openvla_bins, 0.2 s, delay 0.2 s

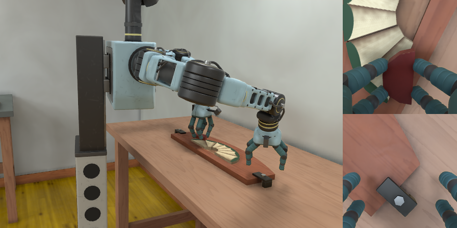R 310 153 1055, 9 85 51, 94 10 -33, 87, tips 19 -52 131, 19 51 131, -19 52 131, -19 -51 131. L 124 87 1354, -3 97 22, -69 15 -71, 25, tips 19 21 130, 19 -20 130, -19 -20 131, -19 20 131. Base. Camera 453, 3 -97 -22

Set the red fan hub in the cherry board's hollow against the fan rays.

128 128 128 128 128 128 199 128 128 128 128 128 128 128 128 128 128 128 128 130 134 120 127 139 130 21 128 128 128 128 128 128 128 128 128 128 129 129 128 128 128
